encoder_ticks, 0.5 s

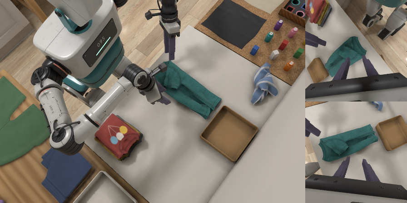R joints 108 30 -90 109 -85 77 30, 455 -28 106, 25 24 -94, 76 -64 4, 51. L joints 97 67 -78 133 -76 78 -63, 365 164 98, 19 -37 -91, -73 57 -38, 50. Torso joints 219. Base. Camera 692 -330 1065, -26 25 -93, 85 52 -10
3273,2389,1019,3286,1084,2922,2389,51,3157,2815,1166,3556,1181,2935,1331,50,219,0,0,2048

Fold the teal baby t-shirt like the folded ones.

3259,2347,1016,3387,1077,2886,2352,51,3101,2838,1145,3505,1254,2900,1413,50,219,0,0,2048
